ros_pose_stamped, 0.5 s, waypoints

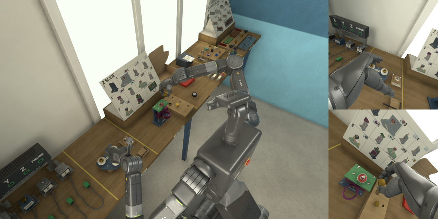R 541 -155 201, 0 0 -100, 99 16 0, 18, tips 15 29 124, 24 63 126, 6 63 125, -10 42 56, -22 42 51. L 440 302 214, 49 -59 -64, -77 -64 0, 96, tips 15 12 123, 21 -106 124, 4 -106 125, -13 -107 122, -28 -104 102. Base. Camera -135 555 1145, 47 -48 -74, -73 -68 -2
right_pose: {position: {x: 0.5412, y: -0.1546, z: 0.2005}, orientation: {x: 0.649, y: 0.761, z: -0.001, w: 0.001}}
right_gripper: {position: 0.0183}
right_thumb: {thumb_x: 0.0149, thumb_y: 0.0294, thumb_z: 0.1241}
right_index: {index_x: 0.0239, index_y: 0.0629, index_z: 0.1255}
right_middle: {middle_x: 0.0056, middle_y: 0.0626, middle_z: 0.1249}
right_ring: {ring_x: -0.0104, ring_y: 0.0422, ring_z: 0.0561}
right_little: {little_x: -0.0220, little_y: 0.0418, little_z: 0.0511}
left_pose: {position: {x: 0.4403, y: 0.3025, z: 0.2139}, orientation: {x: 0.822, y: -0.383, z: 0.382, w: 0.180}}
left_gripper: {position: 0.0960}
left_thumb: {thumb_x: 0.0150, thumb_y: 0.0120, thumb_z: 0.1231}
left_index: {index_x: 0.0211, index_y: -0.1057, index_z: 0.1242}
left_middle: {middle_x: 0.0040, middle_y: -0.1062, middle_z: 0.1253}
left_ring: {ring_x: -0.0126, ring_y: -0.1069, ring_z: 0.1215}
left_little: {little_x: -0.0282, little_y: -0.1044, little_z: 0.1022}
base: {forward: 0.0000, left: 0.0000, turn_left: 0.000}

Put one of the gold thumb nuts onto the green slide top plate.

right_pose: {position: {x: 0.5596, y: -0.1308, z: 0.1900}, orientation: {x: 0.546, y: 0.838, z: 0.001, w: 0.001}}
right_gripper: {position: 0.0045}
right_thumb: {thumb_x: 0.0170, thumb_y: 0.0451, thumb_z: 0.1198}
right_index: {index_x: 0.0228, index_y: 0.0543, index_z: 0.1232}
right_middle: {middle_x: 0.0062, middle_y: 0.0558, middle_z: 0.1226}
right_ring: {ring_x: -0.0106, ring_y: 0.0421, ring_z: 0.0560}
right_little: {little_x: -0.0215, little_y: 0.0415, little_z: 0.0516}
left_pose: {position: {x: 0.4408, y: 0.3030, z: 0.2135}, orientation: {x: 0.822, y: -0.383, z: 0.382, w: 0.180}}
